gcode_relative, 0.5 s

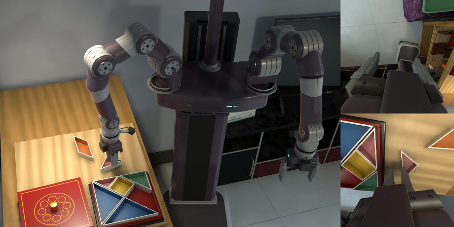R 179 -395 85, 1 1 -100, -83 -56 -1, 22. L 417 276 261, 0 0 -100, 0 -100 0, 94. Base. Camera 1481 -241 1485, -75 4 -66, 2 100 4

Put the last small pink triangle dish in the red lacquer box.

T1 G91 G1 X-12.1 Y-7.5 Z-9.6 A-0.1 B0.0 C-2.7 S22.4
T2 G91 G1 X0.3 Y-0.1 Z-0.1
